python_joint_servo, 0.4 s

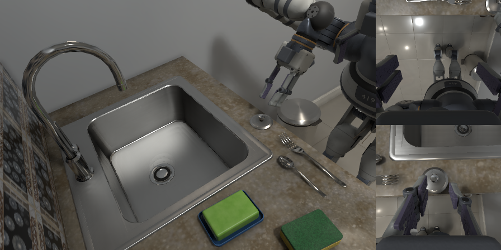R joints 153 36 83 125 -89 -86 91, 413 -107 985, 59 -3 -81, -4 -100 1, 37. L joints 165 20 83 80 -42 -110 65, 335 79 1111, 0 0 -100, 0 -100 0, 120. Torso joints 380. Camera 855 314 1453, -28 -68 -67, -85 50 -16
right.servo_j([2.677, 0.622, 1.448, 2.179, -1.552, -1.503, 1.581])
right.gripper.move(0.037)
left.servo_j([2.883, 0.354, 1.455, 1.394, -0.731, -1.911, 1.142])
left.gripper.move(0.120)
torso.move(0.380)

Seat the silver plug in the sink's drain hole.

right.servo_j([2.668, 0.595, 1.425, 2.205, -1.619, -1.482, 1.641])
left.servo_j([2.882, 0.355, 1.455, 1.395, -0.731, -1.911, 1.142])
